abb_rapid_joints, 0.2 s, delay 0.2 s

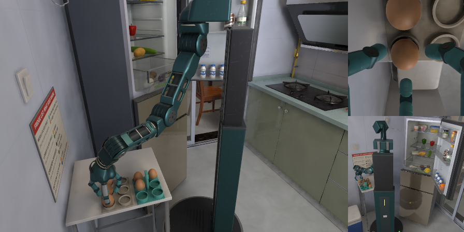R joints -61 34 59 -37 -77 -110, 382 416 882, 0 0 -100, -100 9 0, 56, tips 0 -36 153, 31 18 153, -31 18 153. Torso joints 767. Base. Camera 16 1031 1529, 14 -90 -42, -99 -14 -2
MoveAbsJ [-61.2,33.8,58.5,-37.1,-77.1,-110.1], vmax, fine, tool0;
g_MoveTo 55.9;
Set_thumb [0.0,-36.4,152.8];
Set_index [31.4,18.1,152.7];
Set_middle [-31.3,18.0,152.6];
Set_torso [767.3];
Set_base [0.0,0.0,0.0];

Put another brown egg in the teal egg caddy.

MoveAbsJ [-61.2,34.5,52.4,-38.1,-72.7,-106.6], vmax, fine, tool0;
g_MoveTo 41.1;
Set_thumb [0.0,-27.2,152.8];
Set_index [24.3,13.9,152.7];
Set_middle [-24.2,13.8,152.6];
